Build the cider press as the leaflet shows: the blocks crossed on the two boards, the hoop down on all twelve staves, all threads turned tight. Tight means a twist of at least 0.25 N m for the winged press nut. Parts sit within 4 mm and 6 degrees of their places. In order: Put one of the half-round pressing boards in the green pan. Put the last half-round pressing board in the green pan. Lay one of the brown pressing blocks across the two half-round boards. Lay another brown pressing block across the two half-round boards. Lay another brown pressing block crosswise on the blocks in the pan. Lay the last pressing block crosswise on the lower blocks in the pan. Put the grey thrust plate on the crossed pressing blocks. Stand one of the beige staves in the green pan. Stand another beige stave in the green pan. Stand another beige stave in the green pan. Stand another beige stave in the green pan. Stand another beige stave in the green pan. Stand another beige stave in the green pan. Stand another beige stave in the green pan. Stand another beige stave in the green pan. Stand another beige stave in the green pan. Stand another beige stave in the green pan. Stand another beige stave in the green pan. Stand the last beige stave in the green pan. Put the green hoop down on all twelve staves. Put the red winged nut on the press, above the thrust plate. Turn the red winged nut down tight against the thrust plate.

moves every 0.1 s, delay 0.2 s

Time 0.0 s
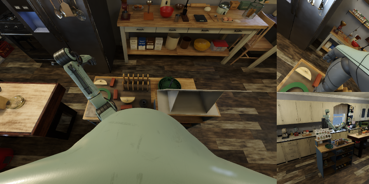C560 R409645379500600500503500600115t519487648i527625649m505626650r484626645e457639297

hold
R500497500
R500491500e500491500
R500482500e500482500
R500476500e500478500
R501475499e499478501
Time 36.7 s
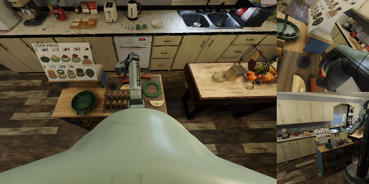C560 R465686400500600500412500547029t520532648i531580650m508581649r487548579e498645306

R512538491500490500500t500501500
R507528495500495500500
R503515498500498500500
hold
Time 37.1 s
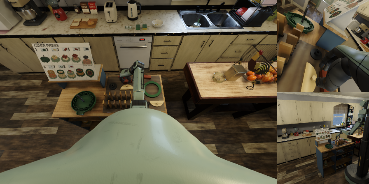C560 R471705395500600500405500530032t520530648i531581650m508581650r487548580e502646305

hold
hold
hold
hold
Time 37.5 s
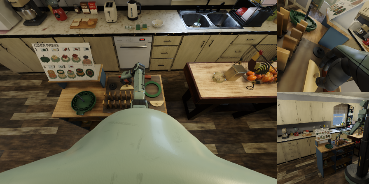C560 R472709395500600500404500528032t520531648i531581650m508581650r487548580e502645306

hold
R500510500t500503500i500497500m500497500
R500519500t500504500i500495500m500495500
R500522500t500504500
R500519500t499500500i499500500m500499500
R500511500501499499500t500508498i499496499m500496498r500500498
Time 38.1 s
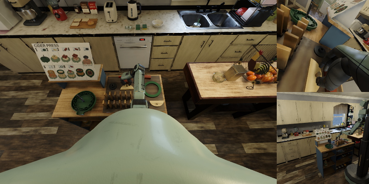C560 R472713395500600500404500528027t520533648i531579650m508579650r487548580e502645306

Rt499500500i500499500m500499500r499500500
R500499499500500500500t500502500m500499500r499500500
Rt501509498i500496499m500496499r500500498
Rt500499500i500499500m500499500r501500501
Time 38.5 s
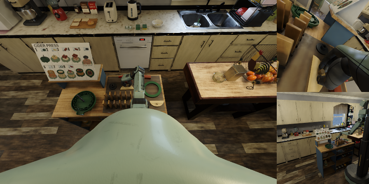C560 R472719395500600500404500527018t520538648i530575649m508575649r487548579e502644307

R500501501t500501501i500496501m500496501
Rt499499502i500498501r500500502
Ri500496500m500496500
Rt500505500i500494500m500494500
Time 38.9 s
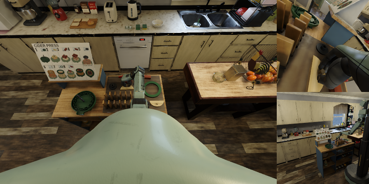C560 R472719395500600500404500528016t520539648i531574650m508573649r487548579e502644307

Rt500506500
Ri500497500m500495500
Rt501505498i499497498m500499498r500500499
Rt501508497i499496498m500498498r500500496
